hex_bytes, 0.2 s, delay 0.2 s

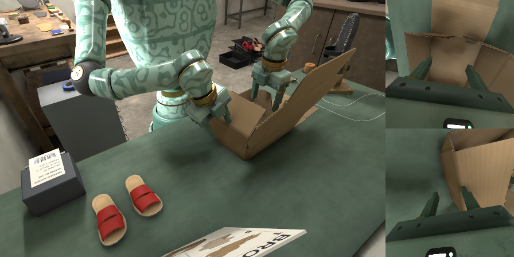R 59 403 505, 34 92 20, 74 -39 55, 54. L 222 408 639, -3 100 4, 56 5 -82, 82. Base. Camera 502, -3 63 78, 100 5 0

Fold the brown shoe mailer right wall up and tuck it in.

7FE7FF7FA80080080081D9208217CA791804794008800800800
